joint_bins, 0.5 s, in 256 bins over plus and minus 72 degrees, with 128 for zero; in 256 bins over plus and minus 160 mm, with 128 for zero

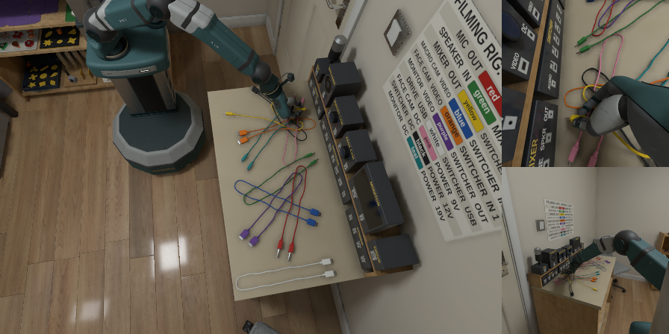R joints -61 52 73 16 105, 407 685 46, -21 83 -52, 78 -18 -60, 0, tips 18 38 124, 18 58 125, 7 45 63. Torso joints 506. Base. Camera 998 357 996, -37 10 -92, 17 99 4

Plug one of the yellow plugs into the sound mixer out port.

127 138 110 137 130 0 127 128 127 128 128 128 128 128 128 128 128 128 128
